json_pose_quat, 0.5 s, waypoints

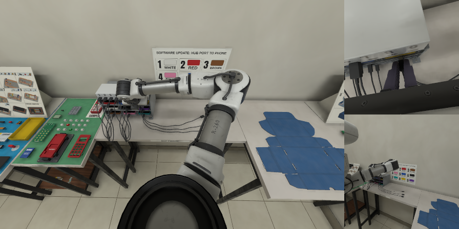R 745 174 125, 50 0 -86, -1 -100 0, 11. Base. Head 0 49. Camera 248 0 615, 66 0 -75, 0 -100 0
{"arm": {"position": [0.745, 0.174, 0.125], "rotation": [0.001, 0.965, -0.007, 0.262], "gripper": 0.011}, "base": [0.000, 0.000, 0.000], "head": [-0.002, 0.850]}

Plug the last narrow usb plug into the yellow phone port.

{"arm": {"position": [0.754, 0.175, 0.126], "rotation": [0.000, 0.965, -0.007, 0.262], "gripper": 0.000}, "head": [-0.004, 0.850]}
